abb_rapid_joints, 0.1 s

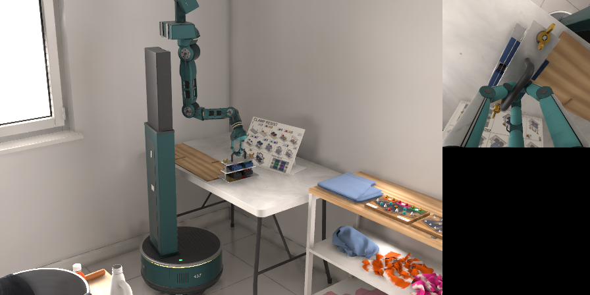R joints 47 -5 104 -23 -66 -143, 275 -263 164, -1 1 -100, -16 99 1, 0, tips 0 -7 153, 5 3 152, -6 3 151. Torso joints 842. Base. Camera -1182 -3128 1288, 40 86 -32, 90 -43 0
MoveAbsJ [46.6,-5.3,103.7,-22.9,-66.0,-142.9], vmax, fine, tool0;
g_MoveTo 0.0;
Set_thumb [0.0,-7.1,153.0];
Set_index [5.5,3.1,152.0];
Set_middle [-5.7,3.3,151.2];
Set_torso [841.8];
Set_base [0.0,0.0,0.0];

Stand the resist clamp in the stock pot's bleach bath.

MoveAbsJ [47.4,-4.3,110.0,-21.6,-71.9,-146.4], vmax, fine, tool0;
g_MoveTo 27.3;
Set_thumb [0.0,17.6,136.4];
Set_index [-22.1,-12.6,128.6];
Set_middle [20.5,-11.3,129.1];
Set_torso [842.9];
Set_base [-0.1,0.0,0.0];
